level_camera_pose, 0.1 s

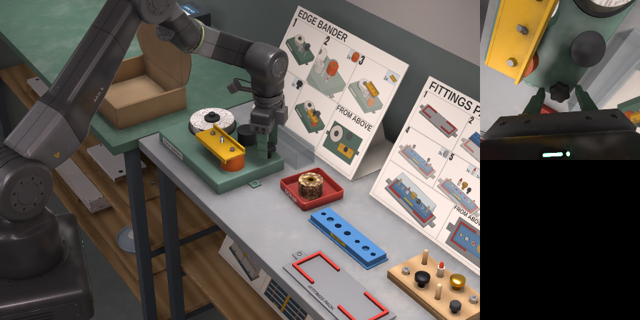R 47 1032 1606, 0 100 0, 37 0 93, 60. Base. Camera 1095, -1 55 83, 100 2 0
R512758652500600500537500593060 B500500500

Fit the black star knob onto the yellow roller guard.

R512758652501600500537499593031
